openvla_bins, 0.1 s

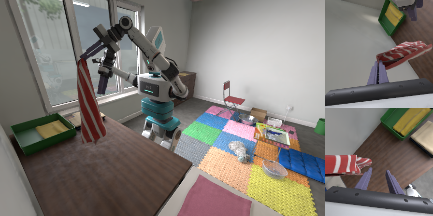R -420 -106 931, -24 97 7, -4 -8 100, 51. L -380 -245 654, -80 59 0, 52 69 50, 3. Base. Camera 1478, 3 -91 -41

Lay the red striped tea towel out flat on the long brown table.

129 128 128 121 141 130 102 128 128 128 128 128 128 9 128 128 128
